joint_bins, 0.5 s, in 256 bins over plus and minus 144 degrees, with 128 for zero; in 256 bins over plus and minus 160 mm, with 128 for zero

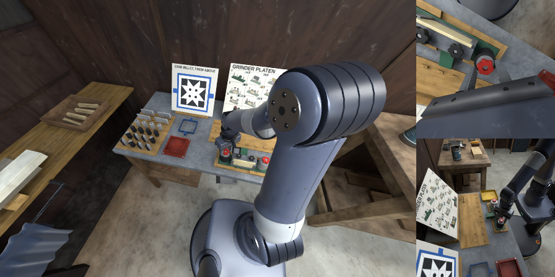R joints -27 27 107 0 46 164, 383 164 100, 0 0 -100, -68 73 0, 43. Torso joints 467. Base. Camera 12 170 703, 57 13 -81, 22 -97 0

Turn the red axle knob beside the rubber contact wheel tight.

128 128 128 128 128 78 101 128 128 128 128
